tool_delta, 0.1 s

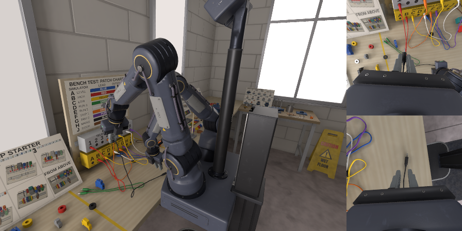R -60 605 846, 21 94 28, 79 0 -61, 20. L -274 376 727, -28 91 30, 73 0 68, 11. Base. Camera 679, 1 32 95, 100 -4 0

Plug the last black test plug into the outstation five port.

R500500500500500500500 L500500500500500500489 B500500500
